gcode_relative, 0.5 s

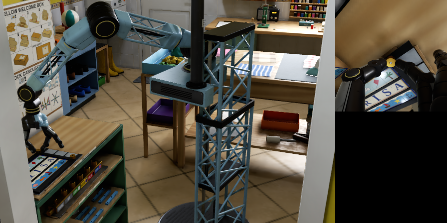R 537 610 55, 1 0 -100, -41 -91 -1, 18, tips 0 -22 176, 30 101 174, 0 19 178, -30 101 173. Base. Camera -979 1643 978, 55 -74 -40, -80 -59 -1

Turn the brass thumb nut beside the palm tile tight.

G91 G1 X-0.5 Y-0.1 Z0.6 A0.4 B0.2 C-25.4 S22.1
M100 (thumb) 0.0 -6.4 1.3
M100 (middle) 0.0 5.4 1.3
